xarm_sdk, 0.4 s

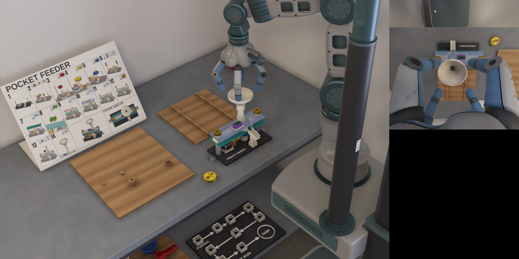R 449 36 220, 0 0 -100, 71 70 1, 89, tips 0 -53 157, 54 0 158, 0 54 158, -54 0 158. Base. Camera -590 934 1148, 65 -44 -62, -61 -79 -8
arm.set_servo_cartesian([448.8, 36.3, 220.2, 179.6, 0.0, 134.4])
arm.set_gripper_position(471)
arm.move_thumb(0.0, -53.5, 157.5)
arm.move_index(54.1, 0.0, 157.8)
arm.move_middle(0.0, 54.4, 157.9)
arm.move_ring(-54.1, 0.0, 157.6)
base.move(0.0, 0.0, 0.0)

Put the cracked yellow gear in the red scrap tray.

arm.set_servo_cartesian([419.6, 112.3, 233.2, 179.7, 0.0, 133.9])
arm.set_gripper_position(330)
arm.move_thumb(0.0, -43.0, 156.5)
arm.move_index(41.8, 0.0, 156.9)
arm.move_middle(0.0, 41.2, 156.9)
arm.move_ring(-41.9, 0.0, 156.7)
